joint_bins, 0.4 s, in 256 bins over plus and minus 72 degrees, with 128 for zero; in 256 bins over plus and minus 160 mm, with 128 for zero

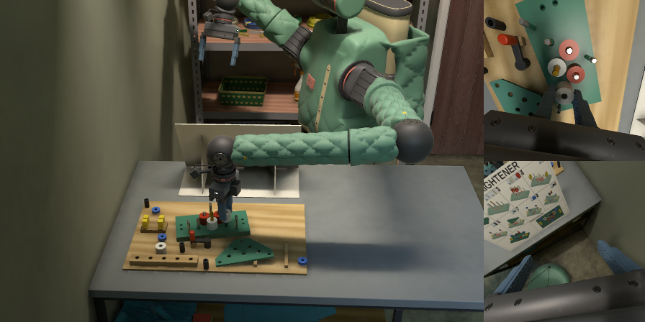R joints 139 41 -102 127 -67 67 -135, 549 -21 329, 33 27 -90, 64 -77 0, 110. L joints 118 64 -119 102 101 -85 -15, 754 467 73, 0 0 -100, -75 -66 0, 30. Torso joints 444. Base. Camera 1322 1781 1140, -36 -77 -53, -90 44 -2

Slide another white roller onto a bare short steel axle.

128 128 128 128 128 128 128 255 127 128 126 129 127 131 128 60 129 128 128 128
